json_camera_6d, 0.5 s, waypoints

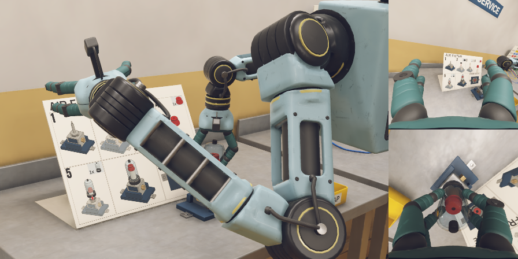R 47 76 1445, -6 96 27, -100 -7 2, 29, tips 20 -22 129, 19 23 130, -19 23 130, -19 -23 130. L -172 -73 999, -33 -20 92, 92 -29 27, 112, tips 19 66 131, 19 -66 131, -19 -66 131, -19 66 131. Base. Camera 585, 6 -96 -27
{"right": {"position": [0.047, 0.076, 1.445], "rotation": [-0.040, 0.268, -0.963, -0.998, -0.065, 0.023], "gripper": 0.029, "thumb": [0.020, -0.022, 0.129], "index": [0.019, 0.023, 0.130], "middle": [-0.019, 0.023, 0.130], "ring": [-0.019, -0.023, 0.130]}, "left": {"position": [-0.172, -0.073, 0.999], "rotation": [-0.215, -0.934, -0.286, 0.918, -0.293, 0.268], "gripper": 0.112, "thumb": [0.019, 0.066, 0.131], "index": [0.019, -0.066, 0.131], "middle": [-0.019, -0.066, 0.131], "ring": [-0.019, 0.066, 0.131]}, "base": [0.000, 0.000, 0.000]}

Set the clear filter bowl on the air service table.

{"right": {"position": [0.053, -0.002, 1.425], "rotation": [-0.040, 0.268, -0.963, -0.998, -0.065, 0.024], "gripper": 0.015, "thumb": [0.018, 0.003, 0.118], "index": [0.019, -0.018, 0.106], "middle": [-0.019, -0.018, 0.106], "ring": [-0.019, 0.018, 0.106]}, "left": {"position": [-0.172, -0.073, 1.000], "rotation": [-0.213, -0.934, -0.286, 0.918, -0.292, 0.268], "gripper": 0.112, "thumb": [0.019, 0.066, 0.131], "index": [0.019, -0.066, 0.131], "middle": [-0.019, -0.066, 0.131], "ring": [-0.019, 0.066, 0.131]}, "base": [0.000, 0.000, 0.000]}
